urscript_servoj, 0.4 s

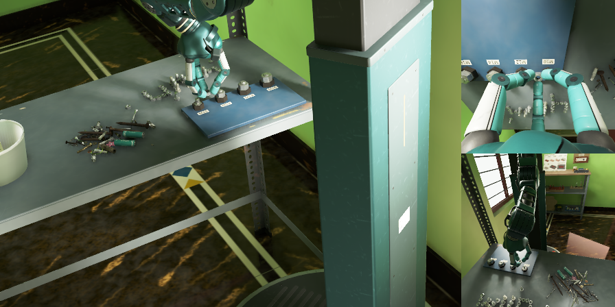R joints 17 14 68 -30 -108 -50, 371 -141 758, 0 0 -100, 86 51 0, 14, tips 0 -15 152, 13 8 151, -13 8 151. Torso joints 752. Base. Camera -648 1034 1566, 54 -65 -54, -81 -57 -12
servoj([0.2891, 0.2377, 1.1789, -0.5244, -1.8899, -0.8740])
rq_move(231)
set_thumb([0.000, -0.015, 0.152])
set_index([0.013, 0.008, 0.151])
set_middle([-0.013, 0.008, 0.151])
set_torso([0.752])
set_base([0.000, 0.000, 0.0000])

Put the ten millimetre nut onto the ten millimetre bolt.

servoj([0.2010, 0.2197, 1.1874, -0.6210, -1.7256, -1.1065])
rq_move(255)
set_thumb([0.000, -0.014, 0.151])
set_index([0.011, 0.007, 0.150])
set_middle([-0.011, 0.007, 0.150])
